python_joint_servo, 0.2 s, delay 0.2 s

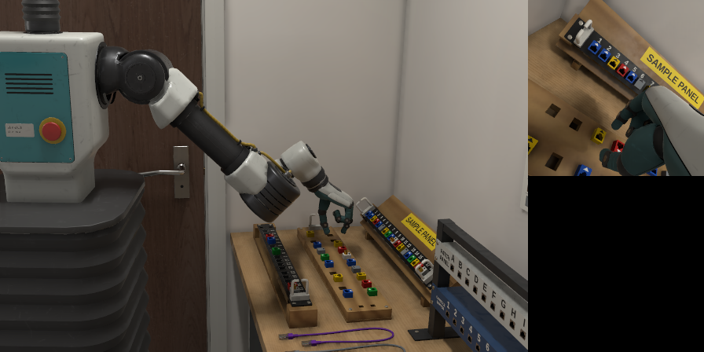R joints -4 46 89 9 -80 85, 357 -599 77, 0 1 -100, 17 -99 -1, 17, tips 15 25 125, 15 69 126, 6 44 74, -10 40 66, -22 39 59. Torso joints 444. Base. Camera -1207 -419 677, 96 0 -28, 1 -100 1
arm.servo_j([-0.073, 0.806, 1.552, 0.164, -1.396, 1.477])
arm.gripper.move(0.017)
arm.move_thumb(0.015, 0.025, 0.125)
arm.move_index(0.015, 0.069, 0.126)
arm.move_middle(0.006, 0.044, 0.074)
arm.move_ring(-0.010, 0.040, 0.066)
arm.move_little(-0.022, 0.039, 0.059)
torso.move(0.444)
base.move(0.000, 0.000, 0.000)

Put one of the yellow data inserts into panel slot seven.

arm.servo_j([-0.004, 0.719, 1.394, 0.077, -1.292, 1.425])
arm.gripper.move(0.016)
arm.move_index(0.015, 0.068, 0.126)
arm.move_little(-0.021, 0.039, 0.059)
